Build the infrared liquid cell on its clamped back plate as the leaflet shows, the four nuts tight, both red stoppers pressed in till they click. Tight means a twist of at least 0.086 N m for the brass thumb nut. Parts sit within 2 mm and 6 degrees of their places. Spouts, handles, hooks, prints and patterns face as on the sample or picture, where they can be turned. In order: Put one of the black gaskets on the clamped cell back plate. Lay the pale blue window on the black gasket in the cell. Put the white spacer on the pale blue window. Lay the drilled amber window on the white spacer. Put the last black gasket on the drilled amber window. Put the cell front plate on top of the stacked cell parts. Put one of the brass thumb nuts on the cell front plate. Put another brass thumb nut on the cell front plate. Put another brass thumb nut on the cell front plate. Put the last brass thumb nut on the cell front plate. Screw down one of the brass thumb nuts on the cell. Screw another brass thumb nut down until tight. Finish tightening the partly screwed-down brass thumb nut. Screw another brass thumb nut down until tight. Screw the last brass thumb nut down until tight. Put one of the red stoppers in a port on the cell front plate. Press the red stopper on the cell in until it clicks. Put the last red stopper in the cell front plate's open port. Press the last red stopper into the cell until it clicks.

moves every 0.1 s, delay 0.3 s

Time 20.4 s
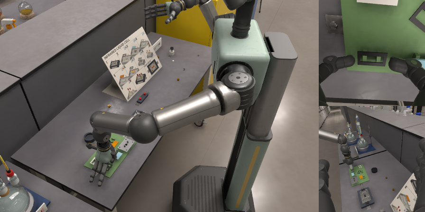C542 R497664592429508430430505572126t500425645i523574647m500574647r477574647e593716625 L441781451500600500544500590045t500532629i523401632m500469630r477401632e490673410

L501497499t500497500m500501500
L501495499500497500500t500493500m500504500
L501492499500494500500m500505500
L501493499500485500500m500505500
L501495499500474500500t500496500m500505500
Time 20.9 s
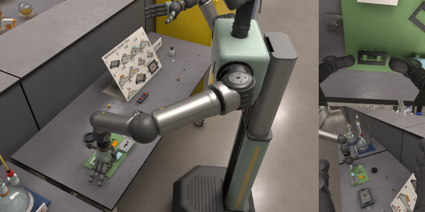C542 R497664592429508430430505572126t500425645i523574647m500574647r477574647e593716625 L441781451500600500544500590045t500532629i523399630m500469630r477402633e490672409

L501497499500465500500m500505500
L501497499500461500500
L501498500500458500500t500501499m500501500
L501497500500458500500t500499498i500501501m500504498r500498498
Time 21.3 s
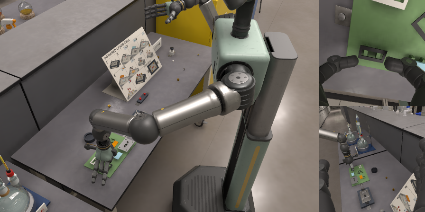C542 R497664592429508430430505572126t500425645i523574647m500574647r477574647e593716625 L441778451500600500516500599032t500526629i523399631m500476630r477402633e491673408

L501497499500458500500t500500499i500499499m500501500r500495496
L502497499500458500500m500501500
L502498499500461500500t500498499i500501500m500504499r500498498
L502498499500465500500t500499501i500497498m500499501r500496497
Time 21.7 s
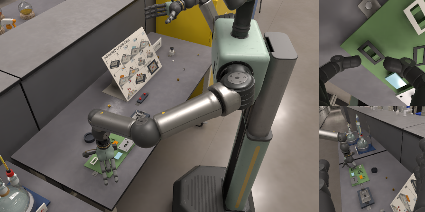C542 R497664592429508430430505572126t500425645i523574647m500574647r477574647e593716625 L441777451500600500462500593029t500525629i523399631m500478630r477402633e491676407

L501500498500475500500
L501503499500486500500i500497498
L501503499500494500500i500497497
hold
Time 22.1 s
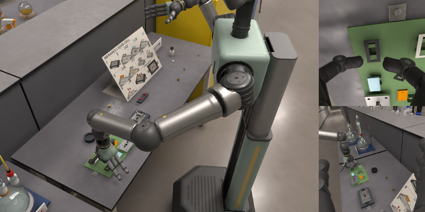C542 R497664592429508430430505572126t500425645i523574647m500574647r477574647e593716625 L441776451500600500417500556025t500524628i523402633m500481629r477401633e493679406

hold
L501502500500500501500
L501505500
L501506500
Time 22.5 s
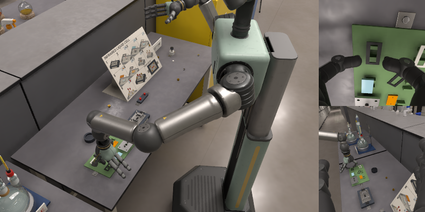C542 R497664592429508430430505572126t500425645i523574647m500574647r477574647e593716625 L441778451500600500411500545027t500524629i523398630m500479631r477399630e493680406

L501506499
L501506499
L501505499
hold
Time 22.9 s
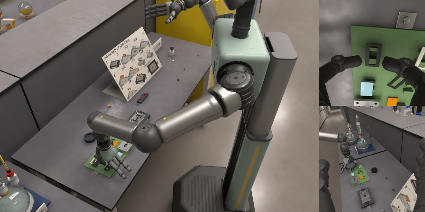C542 R497664592429508430430504572126t500425645i523574647m500574647r477574647e593716625 L441779451500600500411500545027t500524629i523397629m500479631r477399630e493681407

hold
Lt500498500m500502500
L501500499t500494500m500505500
hold
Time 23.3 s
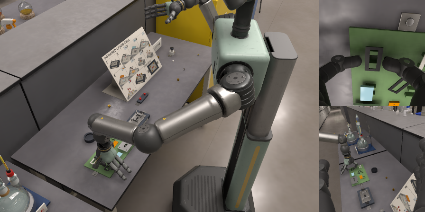C542 R497664592429508430430505572126t500425645i523574647m500574647r477574647e593716625 L441782451500600500411500545027t500524629i523397629m500479631r477399630e493682407

Lm500505500
Lt500497500m500505500
Lt500501499i500501501m500503499r500499499
Lt500499498i500505505m500505497r500502502
Li500506505m500504497r500505504
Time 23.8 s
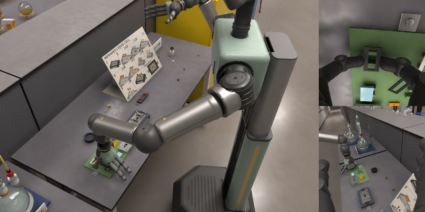C542 R497664592429508430430505572126t500425645i523574647m500574647r477574647e593716625 L441782451500600500411500545018t500519630i523397629m500483631r477399630e493682407

Lt500497498i500506505m500504498r500506505
Lt500497499i500506505r500505504
Li500506505r500505504
Lt500498500i500507505r500503502
Li500502502
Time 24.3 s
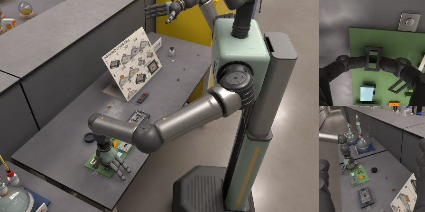C542 R497664592429508430430505572126t500425645i523574647m500574647r477574647e593716625 L441782451500600500411500545016t500519628i523403634m500485630r477403634e493682407

L501499500
L501497500i500501500r500499499
L501495500
L501493499
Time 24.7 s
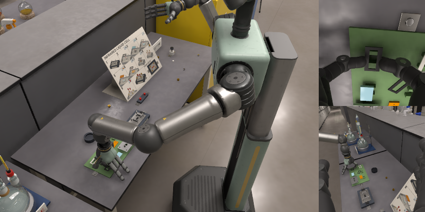C542 R497664592429508430430505572126t500425645i523574647m500574647r477574647e593716625 L441782451500600500411500545016t500518628i523409639m500485630r477409638e493682407

L501493499i500504502
L501494499i500505503
L501496499
hold
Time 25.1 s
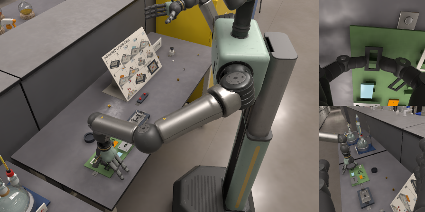C542 R497664592429508430430505572126t500425645i523574647m500574647r477574647e593716625 L441780451500600500411500545015t500519629i523410639m500485630r477412640e493682407

hold
hold
L501492501
L502484503
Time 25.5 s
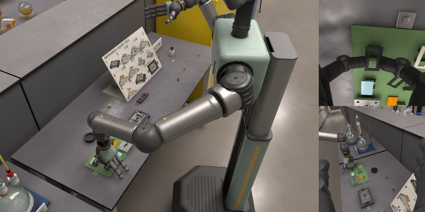C542 R497664592429508430430505572126t500425645i523574647m500574647r477574647e593716625 L441779451500600500411500545016t500519629i523415642m500485630r477412641e493681406

L504476511e494482503
L508474522e491474508
L514479535e489478516
L518488544501500500500e488486523
L519495549e489491527
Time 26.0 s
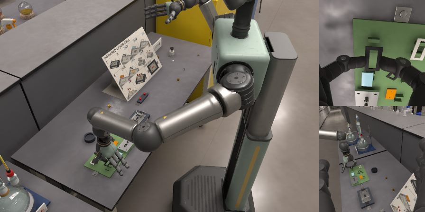C542 R497664592429508430430504572126t500425645i523574647m500574647r477574647e593716625 L442773453500600500411500545016t500519629i523415642m500485630r477412641e492677406

L519498550e489498532
L519499548
L520499550501500501500e491499537
L520499549e492496539
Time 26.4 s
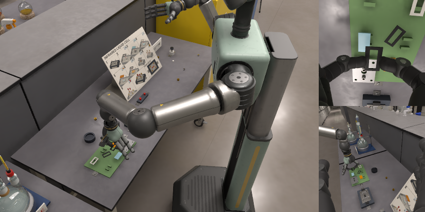C542 R497664592429508430430505572126t500425645i523574647m500574647r477574647e593716625 L450767474499600501411499545016t500519629i523415642m500485630r477412641e486670418

L519498548e494497540
L519499548
L519499548501500501500
L520500549
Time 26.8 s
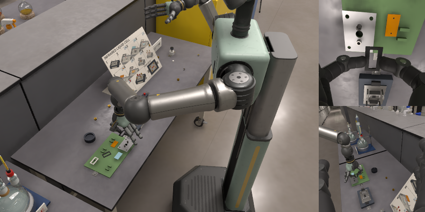C542 R497664592429508430430504572126t500425645i523574647m500574647r477574647e593715625 L456767493498600501411498545016t500519629i523415642m500485630r477412641e484669430

L519501546
L517506542
L513511533500500501500
L509514520t500497498m500504499
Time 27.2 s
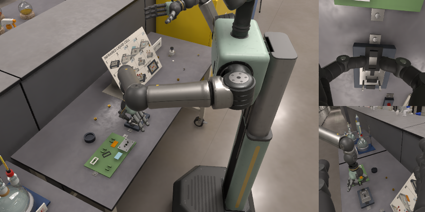C542 R497664592429508430430505572126t500425645i523574647m500574647r477574647e593716625 L465767517498600501411497545016t500519629i523415642m500485630r477412641e483671452

L504512508
L502507501
hold
hold
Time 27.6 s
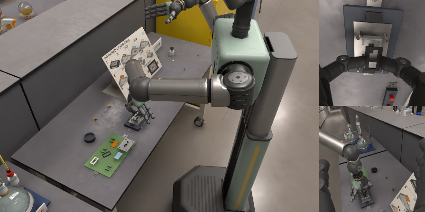C542 R497664592429508430430505572126t500425645i523574647m500574647r477574647e593716625 L469771530497600501410497544016t500519629i523415642m500485630r477412641e485674462

hold
L501500499
L501501499
L501503498500500499500
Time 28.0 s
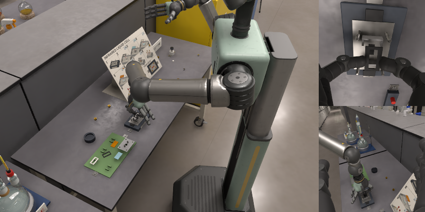C542 R497664592429508430430504572126t500425645i523574647m500574647r477574647e593716625 L470773530497600501411497545016t500519629i523415642m500485630r477412641e486676463

L501504498
L501504498499500499500
L501503498
L502503498499500499500
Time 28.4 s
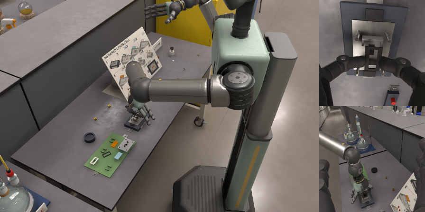C542 R497664592429508430430505572126t500425645i523574647m500574647r477574647e593716625 L470774530497600501410497545016t500519629i523415642m500485630r477412641e486676463

L501504498
L501504499
L501503499
L501503499
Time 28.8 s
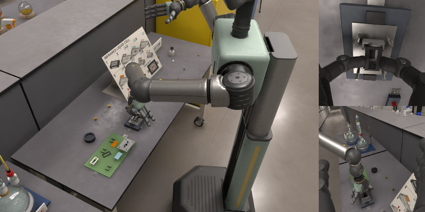C542 R497664592429508430430505572126t500425645i523574647m500574647r477574647e593716625 L470776530499600500410499544016t500519629i523415642m500485630r477412641e486677464

L501503499
L501503499
L501502499
L501502499
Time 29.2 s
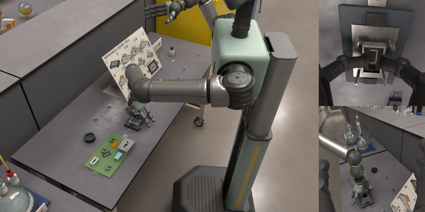C542 R497664592429508430430505572126t500425645i523574647m500574647r477574647e593716625 L470778529499600500410499544016t500518629i523415642m500485630r477412641e487678464

L501501499
L501499499
hold
hold
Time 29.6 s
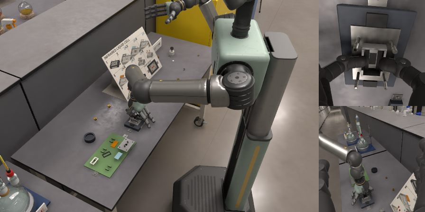C542 R497664592429508430430504572126t500425645i523574647m500574647r477574647e593716625 L470780529499600500410499544016t500519629i523415642m500485630r477412641e487679465

hold
hold
hold
Lt500498499m500503499
Lt500499500m500501500r500499499
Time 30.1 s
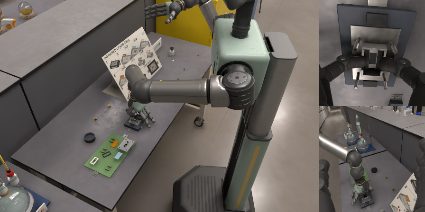C542 R497664592429508430430505572126t500425645i523574647m500574647r477574647e593716625 L470779530499600500410499544016t500519629i523415642m500485630r477412641e487679465

Lt500501500m500499500r500499500
hold
Lt500501500r500498499
Lt500502500m500498500
Lt500504500m500496500r500501501
Lt500505500m500494500r500501500
Lm500496500
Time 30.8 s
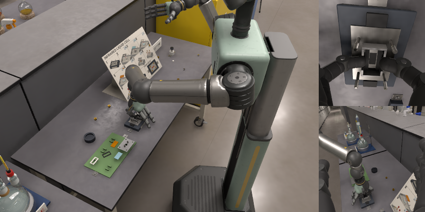C542 R497664592429508430430505572126t500425645i523574647m500574647r477574647e593716625 L470779530499600500410499544017t500519629i523415642m500485630r477412640e487679465

Lr500499499
Lr500497498
Lt500499500
L501498499t500499500
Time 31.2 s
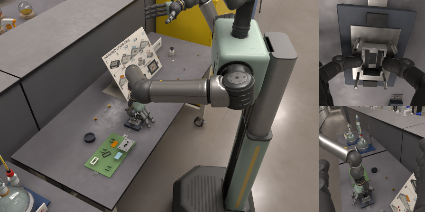C542 R497664592429508430430505572126t500425645i523574647m500574647r477574647e593716625 L470779530499600500410499544026t500523628i523415642m500480630r477416643e487679465

hold
L501497499i500495497m500499500r500492495
L501491499i500489493r500488492
L500484498i500487491r500490493
L498477493i500488491r500489492
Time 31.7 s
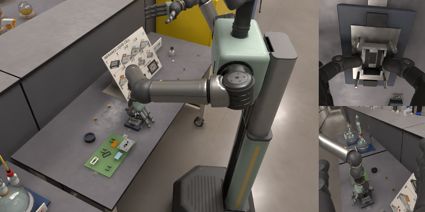C542 R497664592429508430430505572126t500425645i523574647m500574647r477574647e593716625 L470779530499600500410499544026t500523628i523415642m500480630r477415643e487679465

L496473486i500492493e493475487
L492477471i500494495r500493494e491473476
L488485457r500495495e492482463
L486494451e495494456
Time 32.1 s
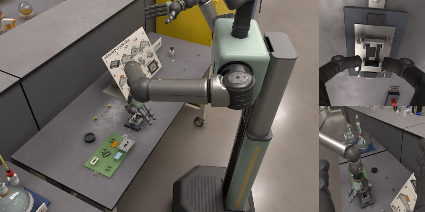C542 R497664592429508430430505572126t500425645i523574647m500574647r477574647e593716625 L469772528499600500410499544027t500523628i523402633m500479630r477404635e486675462

L485498450e497497459
L486499449500500499500
L486499449
L485499449
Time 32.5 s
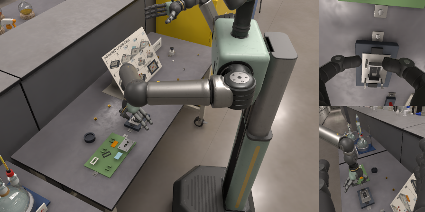C542 R497664592429508430430505572126t500425645i523574647m500574647r477574647e593716625 L464766510499600500410499544027t500523628i523397629m500479630r477399630e483667447

L485500451
L485502450
L486506451
L489513460
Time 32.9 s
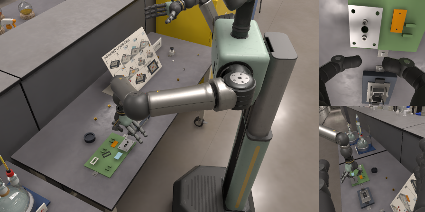C542 R497664592429508430430504572126t500425645i523574647m500574647r477574647e593716625 L457766486500600500410500544027t500523628i523397629m500479630r477398629e484665425

L492520470
L496521483
L499517493
L501509498
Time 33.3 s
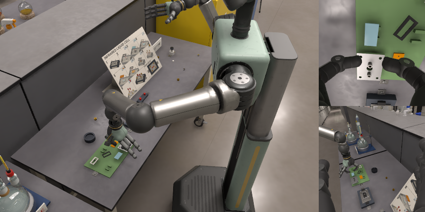C542 R497664592429508430430504572126t500425645i523574647m500574647r477574647e593716625 L452772469500600500410500544027t500523628i523397629m500479630r477398629e487667414

L501502500
hold
hold
L501503499
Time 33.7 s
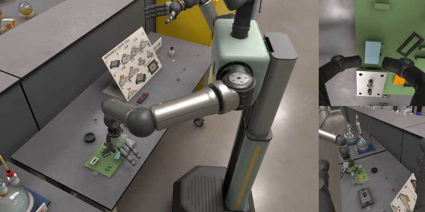C542 R497664592429508430430505572126t500425645i523574647m500574647r477574647e593716625 L451777467500600500410500544027t500523628i523397629m500479630r477398629e488670414

L502506499
L502507499
L501506499
L501506498
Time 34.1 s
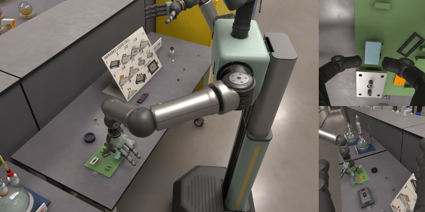C542 R497664592429508430430505572126t500425645i523574647m500574647r477574647e593716625 L451778467500600500410500544027t500523628i523397629m500479630r477398629e488670414

L501506498
hold
hold
Lt500498501m500501501
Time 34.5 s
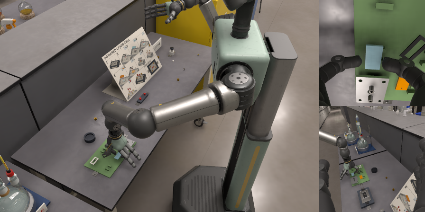C542 R497664592429508430430505572126t500425645i523574647m500574647r477574647e593716625 L451781467500600500410500544027t500523628i523397629m500479630r477398629e488672414

Lt500495501m500504501
Lm500505500
Lt500496500m500505500
Lt500497500m500505500
Lt500501499m500501499
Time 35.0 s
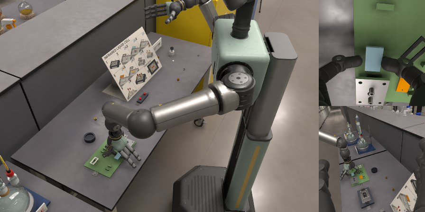C542 R497664592429508430430505572126t500425645i523574647m500574647r477574647e593716625 L451781467500600500410500544023t500521629i523397629m500481631r477398629e488673415

Lt500499498i500503503m500504497r500501502
Li500506505m500504497r500504503
Lt500497499i500506505m500505499r500506505
Li500506505m500504499r500506505
L501500500i500506505r500506505
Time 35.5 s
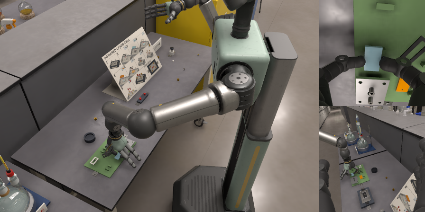C542 R497664592429508430430505572126t500425645i523574647m500574647r477574647e593716625 L451781467500600500410500544017t500519629i523398630m500484630r477398629e488672415

Li500507505r500506505
Lr500507505
L501499499i500503502r500507504
L501498499i500503502r500505503
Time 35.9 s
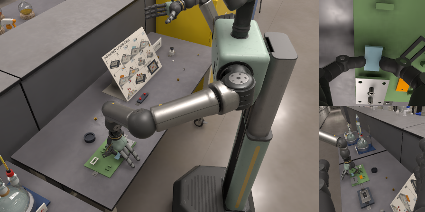C542 R497664592429508430430505572126t500425645i523574647m500574647r477574647e593716625 L451781467500600500410500544017t500519629i523405636m500484630r477405635e488672415

L500496499i500503502r500505503
L500493499
L501493499
L501493499
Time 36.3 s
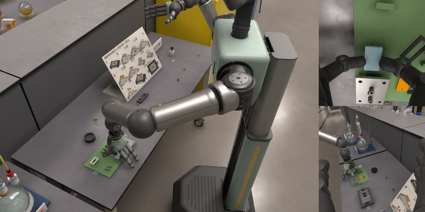C542 R497664592429508430430505572126t500425645i523574647m500574647r477574647e593716625 L451781467500600500410500544017t500519629i523411639m500484630r477412640e488672415

hold
hold
hold
L501491500
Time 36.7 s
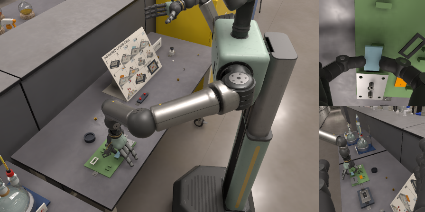C542 R497664592429508430430504572126t500425645i523574647m500574647r477574647e593716625 L451778467500600500410500544017t500519629i523413641m500484630r477415642e488671414

L502483504
L506477515
L510476527
L513481540
L516490549
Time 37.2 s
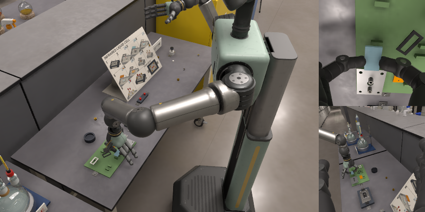C542 R497664592429508430430505572126t500425645i523574647m500574647r477574647e593716625 L451775468500600500410500544017t500519629i523413641m500484630r477415642e488669414

L518496553
L517499552
L517500551
L518499553
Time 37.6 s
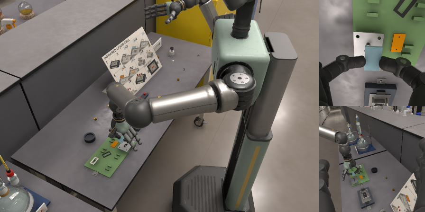C542 R497664592429508430430505572126t500425645i523574647m500574647r477574647e593716625 L456767484500600500410500544017t500519629i523413641m500484630r477415642e485667423

L518499552
L517502550
L515508545
L512513537
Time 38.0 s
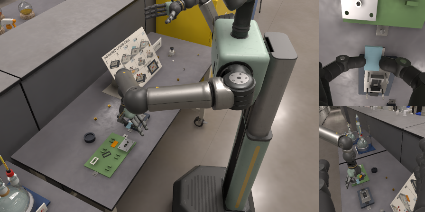C542 R497664592429508430430505572126t500425645i523574647m500574647r477574647e593716626 L463767507500600500410500544017t500519629i523413641m500484630r477415642e483669442

L508516521
L504516507
L501510500
hold
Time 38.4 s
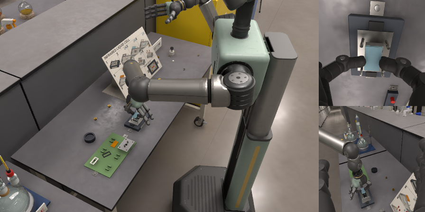C542 R497664592429508430430505572126t500425645i523574647m500574647r477574647e593716626 L469771527500600500410500544017t500519629i523413641m500484630r477415642e485673461

hold
hold
hold
L501499499501500500500
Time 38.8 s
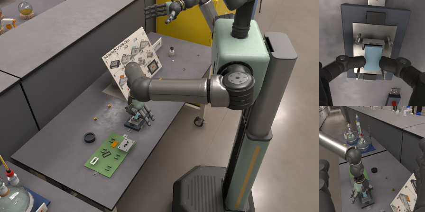C542 R497664592429508430430504572126t500425645i523574647m500574647r477574647e593716626 L470775529500600500410500544017t500519629i523413641m500484630r477415642e486676464

L501500498
L501502498501501500500
L501504499
L501504499
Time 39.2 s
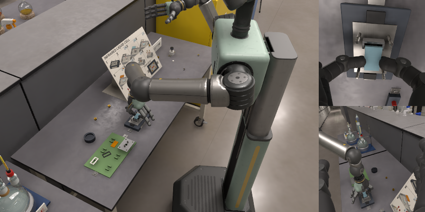C542 R497664592429508430430505572126t500425645i523574647m500574647r477574647e593716626 L470775530500600500410500544017t500519629i523413641m500484630r477415642e486676464

L501504499
L501504499
L501504499
hold
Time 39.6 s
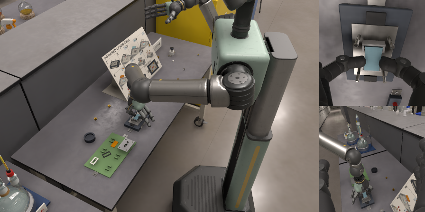C542 R497664592429508430430505572126t500425645i523574647m500574647r477574647e593716626 L470777530500600501411499545017t500519629i523413641m500484630r477415642e486677463

hold
L501499499
hold
hold
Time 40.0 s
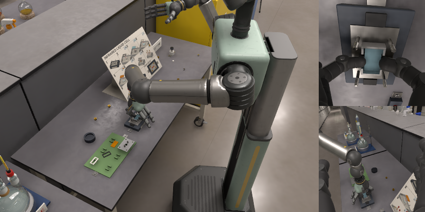C542 R497664592429508430430505572126t500425645i523574647m500574647r477574647e593716626 L470779530500600501411499545017t500519629i523413641m500484630r477415642e487678464

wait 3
Lt500498499m500502500
Lt500499500m500501500
Lt500501500m500499500
hold
Lt500502500m500498500
Lt500503500i500496497m500496500r500495497
Lt500504500i500491493m500495500r500489493
Lt500503500i500489492r500487491
Li500489492r500488491
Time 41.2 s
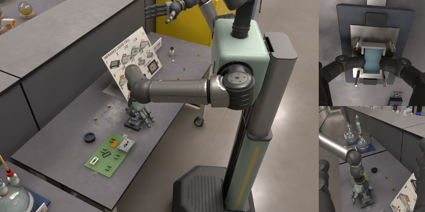C542 R497664592429508430430505572126t500425645i523574647m500574647r477574647e593716626 L470779530500600501411499545019t500520629i523413641m500483630r477415642e486678464

hold
Li500496496r500495496
Lr500497497
L501498499i500499499
